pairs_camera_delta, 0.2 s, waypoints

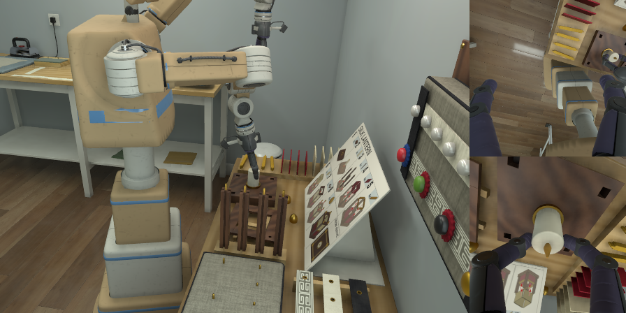R 66 50 1254, 21 87 45, -12 -43 89, 31, tips 0 -24 146, 0 23 146. L 91 -333 1362, -4 90 43, 15 43 -89, 126, tips 0 75 146, 0 -74 147. Base. Camera 668, 3 -90 -43

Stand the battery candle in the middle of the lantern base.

R: position x=+0 y=+0 z=+0 grip=-12 thumb thumb_x=+0 thumb_y=-2 thumb_z=+0 index index_x=+0 index_y=+1 index_z=+0 | L: position x=+0 y=+0 z=+0 | base forward=+0 left=+0 turn_left=+0.0
